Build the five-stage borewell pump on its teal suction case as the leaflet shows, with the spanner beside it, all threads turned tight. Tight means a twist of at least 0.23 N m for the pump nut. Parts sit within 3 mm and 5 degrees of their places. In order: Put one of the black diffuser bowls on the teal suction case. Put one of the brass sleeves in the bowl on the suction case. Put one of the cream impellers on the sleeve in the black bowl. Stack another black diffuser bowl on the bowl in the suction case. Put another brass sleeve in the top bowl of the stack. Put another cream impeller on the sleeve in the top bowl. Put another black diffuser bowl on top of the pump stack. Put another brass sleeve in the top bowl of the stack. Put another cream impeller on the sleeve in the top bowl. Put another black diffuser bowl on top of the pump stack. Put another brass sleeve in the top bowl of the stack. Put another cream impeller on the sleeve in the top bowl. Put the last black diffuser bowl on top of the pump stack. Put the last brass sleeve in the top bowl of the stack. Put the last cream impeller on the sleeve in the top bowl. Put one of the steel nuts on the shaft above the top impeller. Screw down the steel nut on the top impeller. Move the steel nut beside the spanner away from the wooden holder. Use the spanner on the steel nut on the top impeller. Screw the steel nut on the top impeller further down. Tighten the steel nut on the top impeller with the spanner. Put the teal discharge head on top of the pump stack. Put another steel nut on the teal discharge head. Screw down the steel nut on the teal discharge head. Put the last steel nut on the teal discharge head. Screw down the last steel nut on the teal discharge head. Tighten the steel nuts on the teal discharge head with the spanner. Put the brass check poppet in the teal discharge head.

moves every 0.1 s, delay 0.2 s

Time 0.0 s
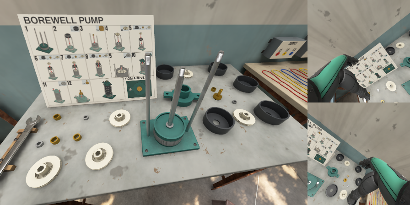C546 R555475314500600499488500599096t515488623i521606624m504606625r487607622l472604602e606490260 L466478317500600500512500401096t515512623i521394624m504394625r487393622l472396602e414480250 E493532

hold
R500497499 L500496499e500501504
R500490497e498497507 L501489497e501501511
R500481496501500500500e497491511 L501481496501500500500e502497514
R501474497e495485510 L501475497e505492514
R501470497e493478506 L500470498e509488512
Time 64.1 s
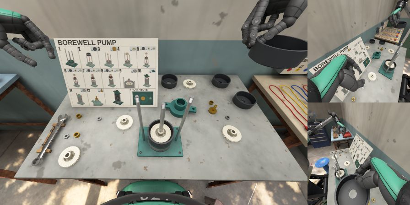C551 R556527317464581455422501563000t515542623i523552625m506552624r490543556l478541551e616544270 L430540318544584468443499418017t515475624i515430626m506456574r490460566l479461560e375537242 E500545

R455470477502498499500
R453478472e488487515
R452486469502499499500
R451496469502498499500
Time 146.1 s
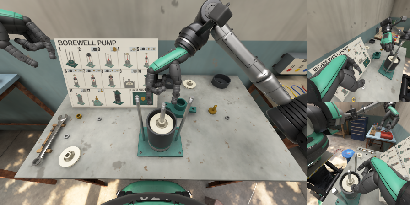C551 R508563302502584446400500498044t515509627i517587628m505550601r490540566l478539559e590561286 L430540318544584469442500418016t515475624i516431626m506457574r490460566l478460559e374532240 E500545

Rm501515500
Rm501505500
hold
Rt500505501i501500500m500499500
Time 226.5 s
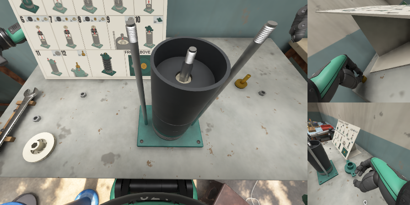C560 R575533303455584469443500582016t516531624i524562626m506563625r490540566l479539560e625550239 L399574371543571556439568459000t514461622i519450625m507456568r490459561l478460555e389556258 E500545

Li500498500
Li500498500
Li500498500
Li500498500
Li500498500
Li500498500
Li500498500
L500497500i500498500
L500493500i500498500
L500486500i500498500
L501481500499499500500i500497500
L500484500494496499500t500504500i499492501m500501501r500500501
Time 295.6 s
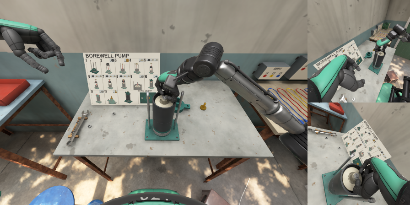C547 R513583331500600500436500577010t515529606i518564608m507543574r490540566l478540559e598569279 L430543324544584469443500418017t515475624i515431625m506457574r490460566l478461560e379550252 E500545

R504500498t504502499
R511500507t501501500
hold
R504500502t499499500
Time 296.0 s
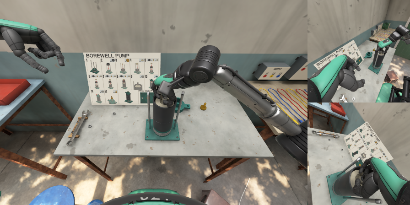C547 R511583327500600500436500577008t519530606i518564608m507543574r490540566l478540559e599570278 L430543324545584469443501418017t515475624i515431625m506457574r490460566l478461560e379550252 E500545

hold
hold
hold
hold
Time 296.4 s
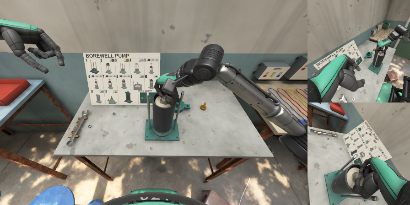C547 R512583328500600500436499577009t518530606i518564608m507543574r490540566l478540559e599570278 L430543324544584469443500418017t515475624i515431625m506457574r490460566l478461560e379550252 E500545

R500500500
hold
hold
hold
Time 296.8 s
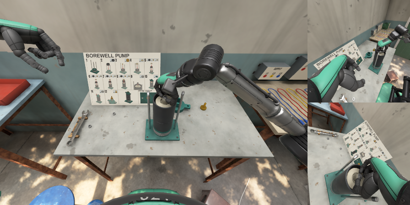C547 R512583328500600500436500577009t518529606i518564608m507543574r490540566l478540559e599570278 L430543324545584469443500418017t515475624i515431625m506457574r490460566l478461560e379550252 E500545

R493500494
R489500489
R498500490
R511499497
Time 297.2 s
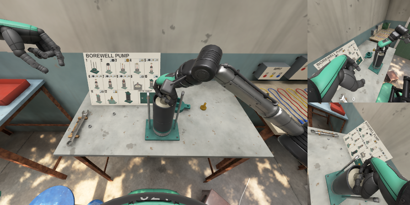C547 R511583326500600500436500577009t518529606i518564608m507543574r490540566l478540559e598570278 L430543324545584469443500418017t515475624i515431625m506457574r490460566l478461560e379550252 E500545

R518500507
R516500515
R510501519
R502500517
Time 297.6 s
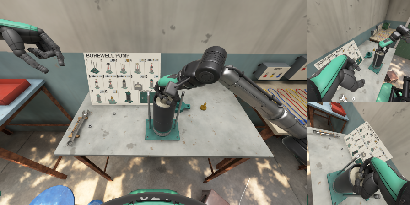C547 R513583326499600500435499576011t518529606i518567609m507543574r490540566l478540559e601570277 L430543324545584469443501418017t515475624i515431625m506457574r490460566l478461560e379550253 E500545

R488500505
R481499494
R482500484
R486500480t505502499
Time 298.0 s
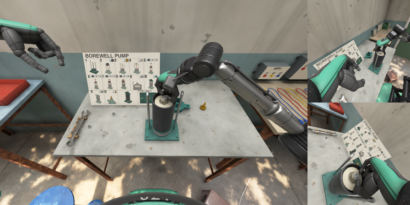C547 R512583330500600500436500577011t513528607i518564608m507543574r490540566l478540559e597570279 L430543324544584469443500418017t515475624i515431625m506457574r490460566l478461560e378550252 E500545

R496500483t507503498
R511500495t503502499
R519500507t501500500
R518500515
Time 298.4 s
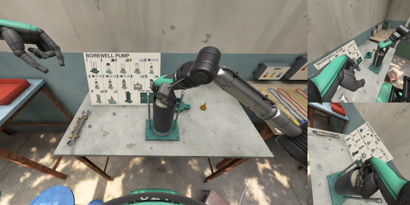C547 R511583325500600501436500577009t517530606i518564608m507543574r490540566l478540559e598571279 L430543324545584469443500418017t515475624i515431625m506457574r490460566l478461560e380550252 E500545

R510501518
R499501515
R486500504
R480499494
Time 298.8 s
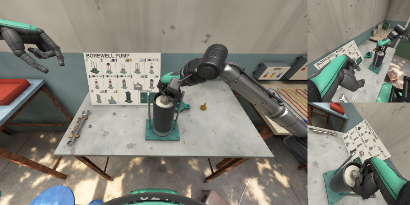C547 R514583330500600500436500577009t518530606i518564608m507543574r490540566l478540559e599570277 L430543324544584469443500418017t515475624i515431625m506457574r490460566l478461560e378550252 E500545

R482499484
R487500480t505503498
R496500483t510503498
R510500494
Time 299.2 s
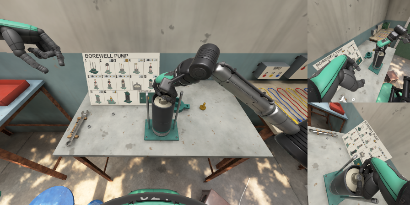C547 R510583327500600500436500577011t512528608i518564608m507543574r490540566l478540559e596570279 L430542324544584469443500418017t515475624i515431625m506457574r490460566l478461560e378550252 E500545

R518500506t501500500
R518500515t499499500
R510500519
R501500517
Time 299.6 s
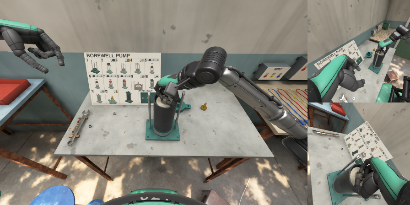C547 R513583326499600500435499576009t518530606i518567608m507543574r490540566l478540559e601570277 L430543324545584469443501418017t515475624i515431625m506457574r490460566l478461560e379550252 E500545

R487500504
R480500493
R482500484t502501500e494501505
R487500480t505502499
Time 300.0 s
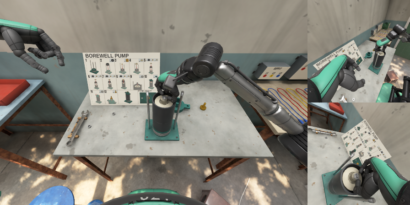C547 R512583330500600500436500577010t514528607i518564608m507543574r490540566l478540559e598570278 L430543324544584469443500418017t515475624i515431625m506457574r490460566l478461560e378550252 E500545

R497500484t510503498
R510500494t504502499
R518500506t501500500
R518500514
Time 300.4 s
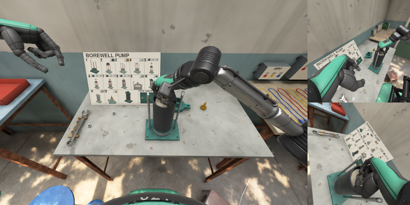C547 R512583325500600501436500577008t518530606i518564608m507543574r490540566l478540559e600570278 L430543324545584469443501418017t515475624i515431625m506457574r490460566l478461560e380550252 E500545

R510500519
R500501516
R486500504
R480499493
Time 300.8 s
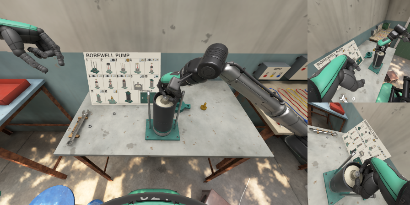C547 R515583330500600500436500577009t518530606i518564608m507543574r490540566l478540559e601569277 L430542324545584469443500418017t515475624i515431625m506457574r490460566l478461560e379550252 E500545

R482499484
R487500480t505502498
R496500484t507503497
R510500495t503501499
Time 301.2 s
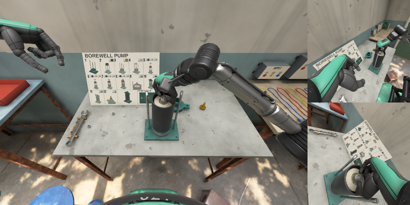C547 R510583327499600500436500577010t513528608i518564608m507543574r490540566l478540559e596569279 L430542324544584469443500418017t515475624i515431625m506457574r490460566l478461560e378550252 E500545

R519500507t501500500
R519500515
R510500518
R499500515
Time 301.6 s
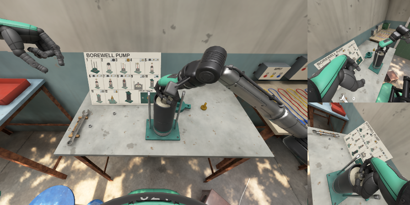C547 R513583326499600500435499576010t518530606i518567609m507543574r490540566l478540559e601570277 L430543324545584469443501418017t515475624i515431625m506457574r490460566l478461560e379550252 E500545

R486500504
R480500493
R482500484
R487500481t505502499
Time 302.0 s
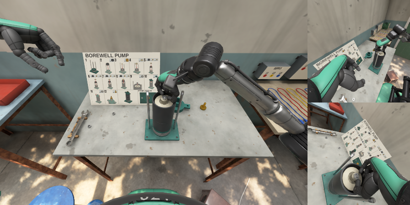C547 R512583331500600500436500577010t514528607i518564608m507543574r490540566l478540559e598569278 L430542324544584469443500418017t515475624i515431625m506457574r490460566l478461560e378550252 E500545

R495499490t510503498
R506497504t504501499i500501500
R510493509t501499500
R507488508
